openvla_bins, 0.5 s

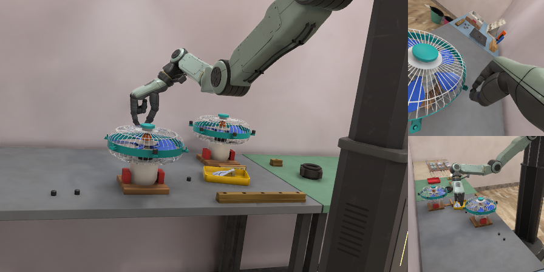R -217 -46 1536, -12 97 20, -97 -7 -24, 2, tips 19 41 148, 22 71 151, 8 54 78, -13 51 69. Base. Camera 466, 12 -97 -20

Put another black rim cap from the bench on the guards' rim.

122 126 117 129 119 125 0 128 128 128 128 128 128 128 128 128 128 128 128 128 128 128
